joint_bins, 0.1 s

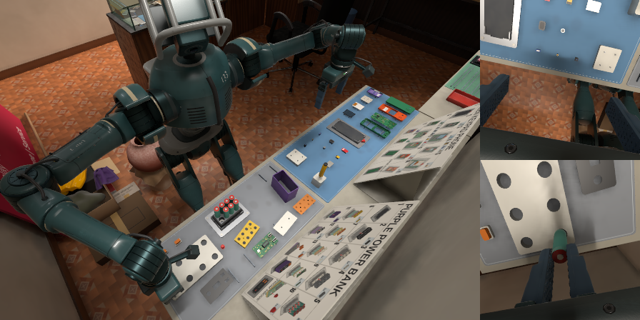R joints 118 67 -121 96 -80 84 -65, 453 -400 89, 0 0 -100, 100 0 0, 16. L joints 110 73 -79 114 -71 114 -133, 353 335 234, 0 0 -100, 0 -100 0, 110. Torso joints 397. Base. Camera 669 -351 778, -46 40 -79, 66 75 0

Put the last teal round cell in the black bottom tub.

130 126 131 137 130 131 139 19 128 128 128 128 128 128 128 255 128 128 128 128
